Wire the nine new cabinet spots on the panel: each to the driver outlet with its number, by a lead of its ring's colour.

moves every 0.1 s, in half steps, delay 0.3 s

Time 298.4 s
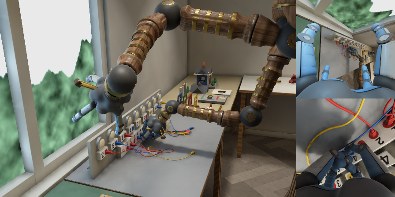C517 R488680633440577524429436528000t500519651i511497673m500476610r490499674e627627577 L458578487466551579453418533195t500610679i610500679m500390679r390500679e520501519

R472494511t500504497i483508489r516505489
R470494511t500504498r516507490
R470498511
R474502511
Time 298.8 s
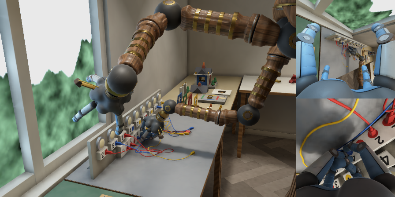C517 R486679634441577524428436529000t500518651i511491672m500476610r491492672e623625576 L458578487466551579453418533195t500610679i610500679m500390679r390500679e520501519

R476504511
R476502513
R476500513
hold
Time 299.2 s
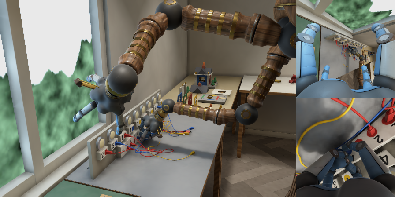C517 R484679634442578524428437529000t500518653i511486671m500477610r491486671e620623576 L459578487466551579453418533195t500610679i610500679m500390679r390500679e520501519

R476500509
R486502506
R498504500
R506506498e512506496
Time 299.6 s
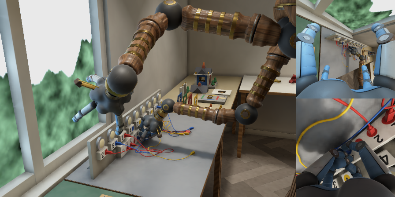C517 R484679634442578523428437529000t500518653i511484671m500476610r491485671e620623576 L458578487466551579453418533195t500610679i610500679m500390679r390500679e520502519

R510504496e512506496
R506502498
R500498500i482506489
Rt500505493i482504488r517502489
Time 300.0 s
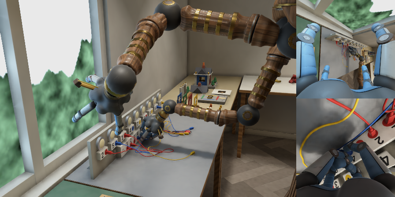C517 R486680633441577524428436529000t500518654i511493673m500476610r491494672e623625576 L458579487466551579453418533195t500610679i610500679m500390679r390500679e520502519

hold
Rt500505493i505501499r495500499
Ri509500501r491500501
Ri509500500r491500500
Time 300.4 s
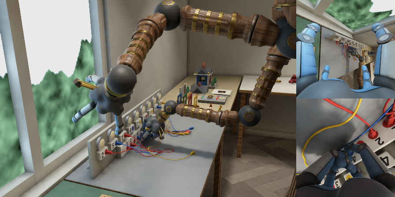C517 R486680633440577524429436529000t500518652i510496673m500476610r490496673e625626576 L458578487466551579453418533195t500610679i610500679m500390679r390500679e520501519

Rt500504496i509501500r491501500
Ri510502502r490502502
Rt500504497i506502504r490503506
Rt500504497i502501503r491503506
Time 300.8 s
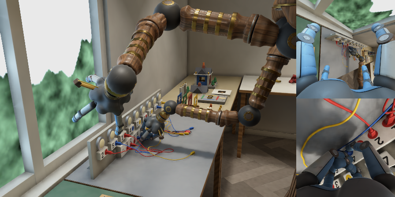C517 R486680633440576524429436529000t500519650i517496673m500476610r484496673e625626576 L458578487466551579453418533195t500610679i610500679m500390679r390500679e520501519

Rt500504498r495502505
Rr496502504
Ri499500500r497501503
Rt500505493r498500502
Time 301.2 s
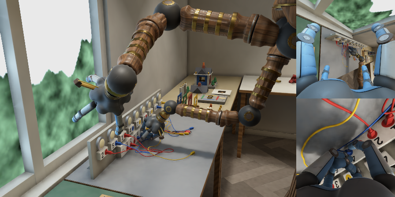C517 R486680633440576524429436528000t500518652i525498676m500476610r476499676e625626576 L458578487466551579453418533195t500610679i610500679m500390679r390500679e520501519

Rr499499500
Rt500505493r500498498
Rr499498497
R508492498r498498497
R520474495t500504496
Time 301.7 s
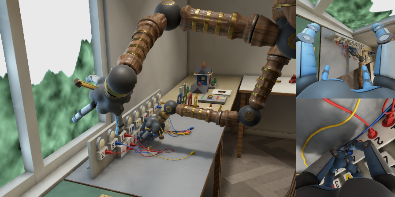C517 R486680633440576524429435529000t500518651i524498676m500476610r477499678e625626575 L458578487466551579453418533195t500610679i610500679m500390679r390500679e520501519

R536458489500504500500i499501501r499501502
R557450484500514500500t500504497i499501502r503503502
R560458490498528500500t500504497i499502502r504503502
R548480502498544500500t500504497r502502502
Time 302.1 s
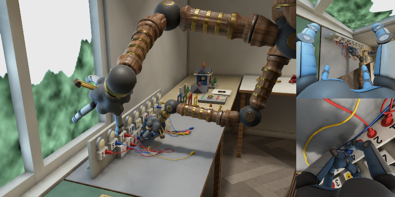C517 R488677633440576524429436529000t500519651i524498676m500476610r476496674e627627576 L458579487467551579453418533195t500610679i610500679m500390679r390500679e520501519

R534498511500554500500t500504498i499501501r500501503
R530502515500556498500t500504496e469484459
R530500515500558498500t500505493e458478453
R530500515502558498500e449474454
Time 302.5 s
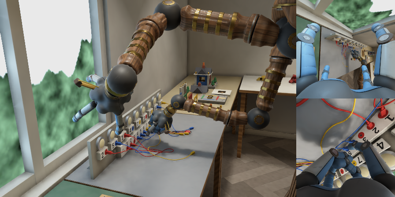C517 R498669631444577532435436540000t500518653i523499678m500476610r478499676e636630576 L458578487466551579453418533195t500610679i610500679m500390679r390500679e520501519

R529500517502558498500e443468458
R530500515500558500500t500504495e435464460
R527500517500558500500
R527500519500558498500t500504496
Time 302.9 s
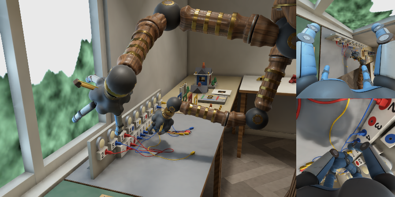C517 R506670636466577554460436566000t500518651i523500679m500476610r477500679e630626568 L458579487466551579453418533195t500610679i610500679m500390679r390500679e520501519

R527500519500558498500
R529500519500558498500t500504497
R529498521500558500500t500504497
R527498521500556500500t500504498
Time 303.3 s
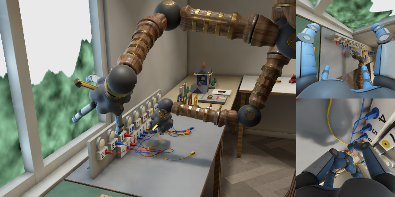C517 R512670639489577563487436576000t500519650i522500679m500476610r477500679e618619561 L458578487466551579453418533195t500610679i610500679m500390679r390500679e520501519

R529500521500556498500
R529500523500556498500
R529500523500556500500t500505493
R529500523500556500500e432446552
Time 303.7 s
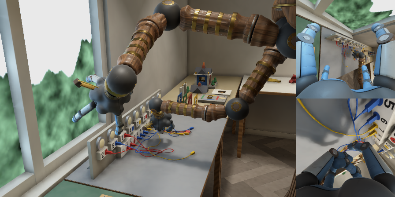C517 R520671644520577560525436573000t500518653i522500679m500476610r478500679e602610561 L458578487466551579453418533195t500610679i610500679m500390679r390500679e520501519

R529500523500556500500t500505493e436446560
R531500525500556500500
R533500525498554500500
R533500525498554500500t500504496
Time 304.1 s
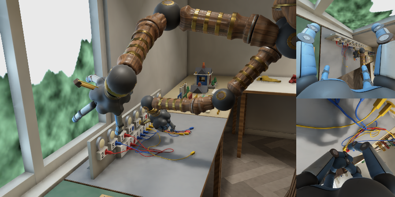C517 R526671648542577548550436558000t500518652i522500679m500476610r478500679e588599570 L458578487466551579453418533195t500610679i610500679m500390679r390500679e520501519

R533500525500556500500t500504497
R533500527500556500500
R533498527498556502500t500504497
R535500525498556502500t500504497
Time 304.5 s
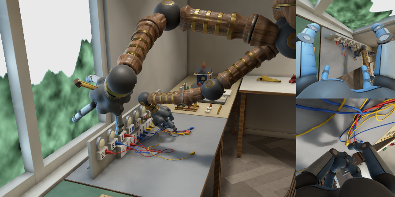C517 R534672653560576523571435528000t500519650i522500679m500476610r478500679e579591584 L458578487466551579453418533195t500610679i610500679m500390679r390500679e520501519

R533500523500550500500t500504498
R527500517500536500500t500504496
R518498511500522500500t500505493
R510500504500510500500
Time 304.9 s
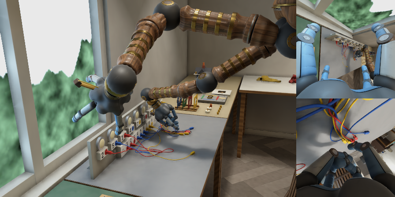C517 R541672658564577495576436496000t500518653i522500679m500476610r478500679e575586601 L458578487466551579453418533195t500610679i610500679m500390679r390500679e520501519

R504502500
R502502498t500504495
hold
Rt500504496
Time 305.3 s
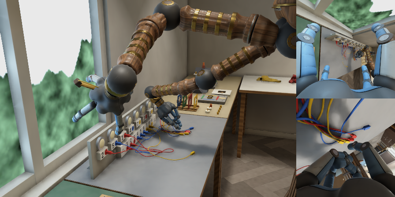C517 R544672661562576483574435481000t500518651i522500679m500476610r478500679e575585607 L458578487466551579453418533195t500610679i610500679m500390679r390500679e520501519

hold
Rt500504497
Rt500504497
Rt500504498
R504500500
R506510498e499490516
R508522496500498502500t500505493
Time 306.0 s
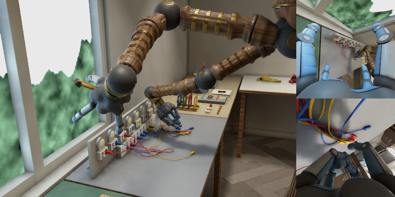C517 R544673661562576483574435481000t500518652i522500679m500476610r478500679e575585607 L458578487466551579453418533195t500610679i610500679m500390679r390500679e520501519

R506534494
R508544492500498500500t500505493
R506536496
R504520498
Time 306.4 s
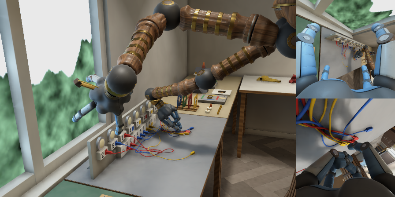C517 R545677660562577484574436481000t500518652i522500679m500476610r478500679e575584607 L458578487466551579453418533195t500610679i610500679m500390679r390500679e520501519

R504508500t500504496
hold
Rt500504497
Rt500504497r500498499
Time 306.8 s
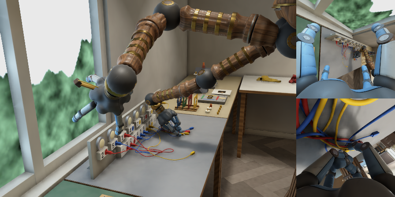C517 R545683659563576484574435482000t500519650i522501679m500476610r478500679e577585613 L458578487466551579453418533195t500610679i610500679m500390679r390500679e520501519

Rt500504498i491499500r498498500
Ri487498496r509499500
Ri486498495r512499497
Rt500505493i484498492
